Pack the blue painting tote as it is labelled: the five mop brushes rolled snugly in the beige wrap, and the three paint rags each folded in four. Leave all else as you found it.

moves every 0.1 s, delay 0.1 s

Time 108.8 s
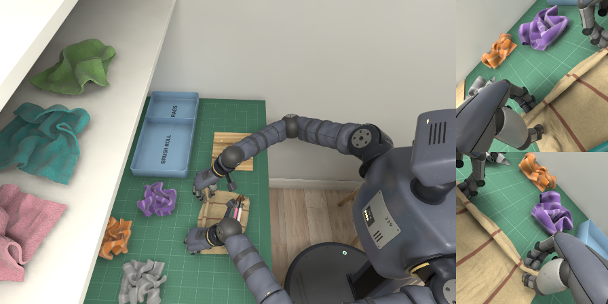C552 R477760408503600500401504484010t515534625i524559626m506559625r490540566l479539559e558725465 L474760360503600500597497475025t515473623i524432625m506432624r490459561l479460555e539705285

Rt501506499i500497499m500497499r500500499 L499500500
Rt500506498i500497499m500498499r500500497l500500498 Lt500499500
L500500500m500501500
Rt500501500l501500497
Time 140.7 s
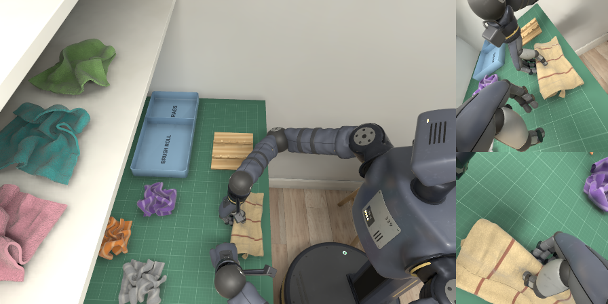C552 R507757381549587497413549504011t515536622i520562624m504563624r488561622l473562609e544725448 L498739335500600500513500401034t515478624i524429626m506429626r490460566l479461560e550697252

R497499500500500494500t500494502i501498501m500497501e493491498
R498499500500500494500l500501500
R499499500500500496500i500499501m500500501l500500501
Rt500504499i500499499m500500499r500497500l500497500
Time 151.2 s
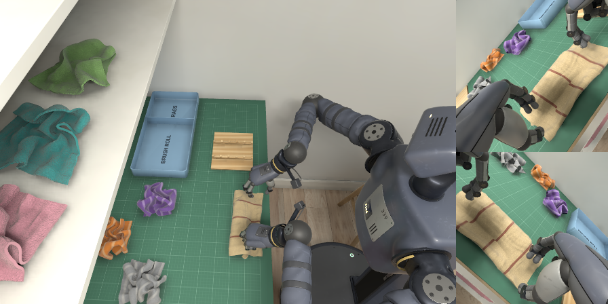C552 R525749405499600499401499487041t515517624i523573625m506573625r490540566l478539560e581715482 L520748357498600501592502460031t515476624i524431625m506430625r490460566l479461560e536703266

R504505499500498501500t500505500 L507507500500490500500
R504508500t500505500 L506510500500494500500
R505512500t500502500i500499500m500498500 L506513501
R505515500t500505499i500497500m500497499r500500498l501500498 L505515501
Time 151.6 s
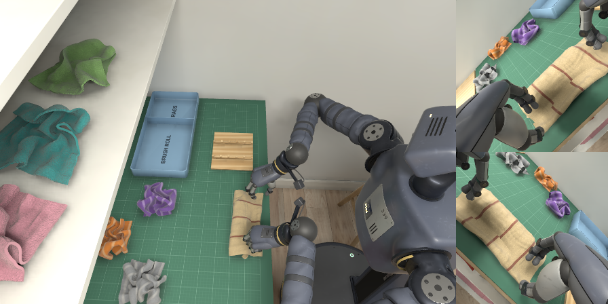C552 R526751405497600500401497484032t515522625i523570625m506570625r490540566l478539560e583715483 L523751357498600501597503474030t515476624i524431625m506431625r490460566l479461560e535707270

R504516500t500501500i501500500m500501500r500500501l501500500 L503516501
R502514500i500501500m500501500r500500501 L501513501
R501510500 L501510500
R501507500 L501507500
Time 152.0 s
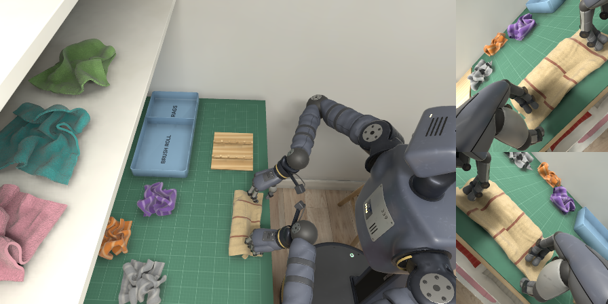C552 R528758405498600500401497484029t515525624i524569625m506569625r490540566l479539559e586717484 L524758358498600501597502474030t515476624i524431625m506431625r490460566l479461560e536711271

R500505500 L500506500e500500501
R500503500
Lt500499500
hold
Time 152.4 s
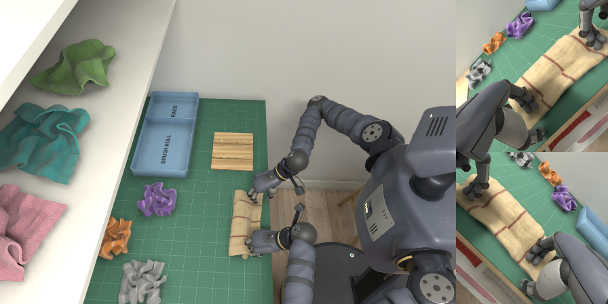C552 R528760405497600499401497484030t515524624i523569625m506569625r490540566l479539560e587718484 L524760358497600501597503474030t515476624i524431625m506431625r490460566l479461560e536711271

R500502500
Rt500502500i500498500m500498500 Lt500497500i500502500m500502500
Rt500504499i500499500m500499500r500500499 Lr500500499
R499502500t501506499i500498500m500498500r500500497l500500498 L498501500t500494499i500503499m500503499r500500497l500500498
R498502499t500506499m500498499 L497501500t500493499i500503499m500503499l500500497
R498502499t500503500r500500497l500500497 L497501500r500500497
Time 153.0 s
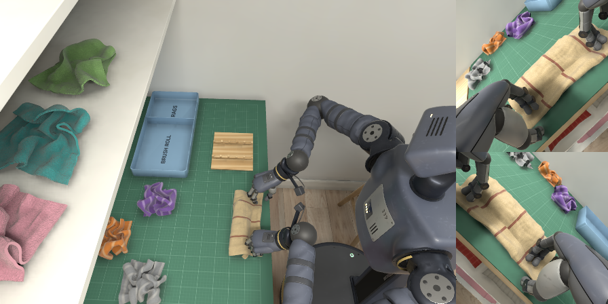C552 R528760405497600499401497484024t515528624i523568625m506567625r490540565l479539559e586718483 L524760358498600501597502474026t515474624i524433625m506433625r490460565l479461559e536711271

R498502500i500497501m500497501r500500502l500500502 L497501500r500500497l501500498
R498502500t500501501i501497501m500497501 L497501500i500501500m500501500l501499498
R498502500t500502501i501497501m500496501 L497501500t500497499i500501500m500501500r500499498l500499498
R498502500t500501500i500499500m500499500 L497501501r499499498
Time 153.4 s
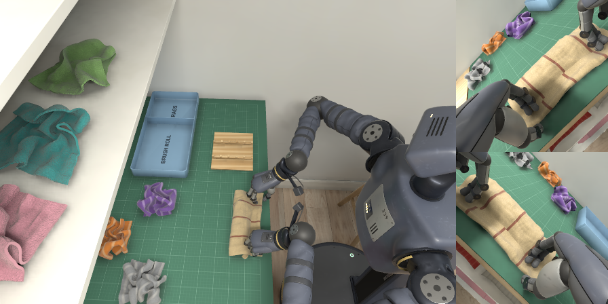C552 R527759405497600499401497484018t515531624i523564625m506564625r490540566l479539560e586718483 L523760358498600501597502474021t515471624i524435624m506435624r491460561l479460556e536711271

R498502499t500506499i500497499m500497499r500500498l500500498 L497500501t500497499i500501500m500501500l500500499
R498502499t500506498i500497499m500496498r500500497 L497500501l500500499
R498502499m500497499l501500497 L497500501r500499499
Rr500500497l501500497 L497500500t500503501i500498501m500499501r500500505l500501504
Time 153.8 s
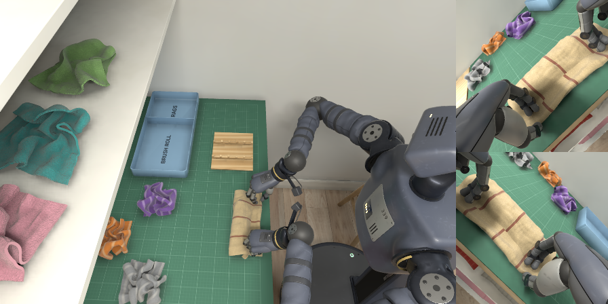C552 R526760404497600499401497484009t515536623i523560624m506560624r490540564l479539558e585719483 L522760359498600501597502474017t515468623i523437624m506436624r490459560l478460554e536711271

R499501499r500500497 L498500500t500499501i500501501m500503501r500501506l501501506
R498501499l500500498 L498500500i500502501r500501506
Rr500501498l500501498 Lt500497501i500503501m500504501
Rm500499500 L499501500t500497500i500504500m500505500
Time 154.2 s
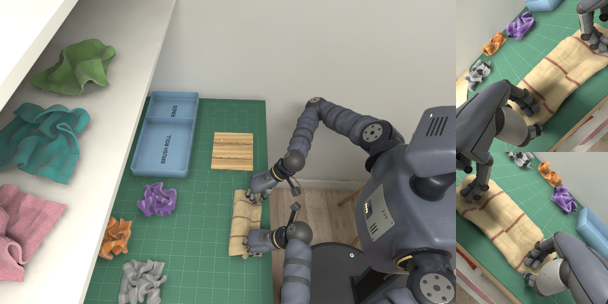C552 R525760404497600499401497484006t515537623i523558624m506560624r491540561l479540555e585719482 L521760359498600501597503474014t515468624i523438625m506439625r490460566l479461560e536711271

Lt500496500i500505500m500505500
Rr499501499 L500501500t500495500
hold
Lt500497499i500502499m500502499r500500499l500500499
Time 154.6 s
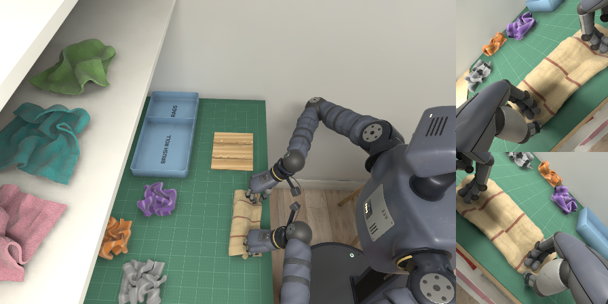C552 R525760404497600499401497484006t515537623i523558624m506559624r490541560l479541554e584719482 L521760359497600501597503474006t515464624i524443626m506444625r490460566l479461560e536711271

Lt500495498i500504499m500504499r500500497l500500497
hold
Lr500500497
Lr500500497l501500498
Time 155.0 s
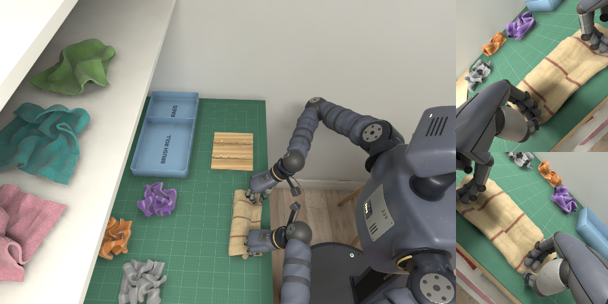C552 R525760404497600499401497484006t515537623i523558624m506559624r490541559l479541554e584719482 L521760359498600501597503474000t515459623i524446625m506447624r490460563l479461557e536711271

Ll501499498
Ri500501501 Lr500499497l501499498
Ll500499498
L500500500
R501499500t500501500 L501499500t500500501i500499500m500499500r500500501l501500500
R501498500 L501497500t500504501i500496500m500495500r500500502l501501503
